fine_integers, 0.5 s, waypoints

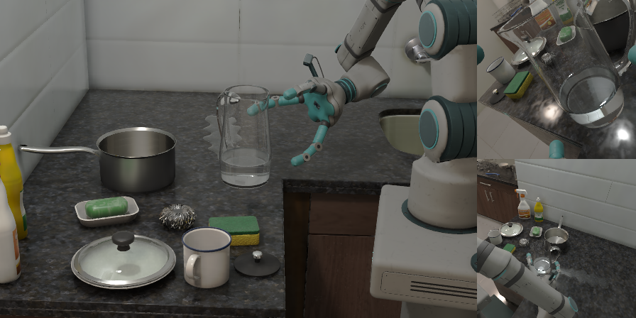R 389 -236 132, 65 74 -19, 27 -45 -85, 172, tips 0 -96 179, 82 48 179, -82 48 179. Camera 135 1433 763, 19 -90 -39, -98 -21 2
38922,-23646,13192,-18407,1796,-8885,17159,0,-9616,17895,8244,4801,17895,-8239,4777,17933

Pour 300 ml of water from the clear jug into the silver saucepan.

41045,-21554,12740,-18448,1820,-8868,17200,0,-9676,17825,8270,4825,17887,-8265,4801,17925
